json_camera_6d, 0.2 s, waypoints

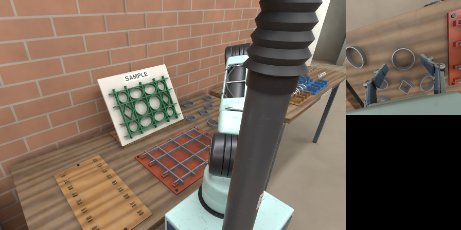R 374 34 1181, 0 88 48, -75 32 -58, 105. Base. Camera 650, 0 -88 -48
{"arm": {"position": [0.374, 0.034, 1.181], "rotation": [0.664, 0.361, -0.655, -0.747, 0.320, -0.582], "gripper": 0.105}, "base": [0.000, 0.000, 0.000]}

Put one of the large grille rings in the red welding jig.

{"arm": {"position": [0.374, 0.048, 1.191], "rotation": [0.664, 0.361, -0.655, -0.747, 0.320, -0.582], "gripper": 0.105}, "base": [0.000, 0.000, 0.000]}
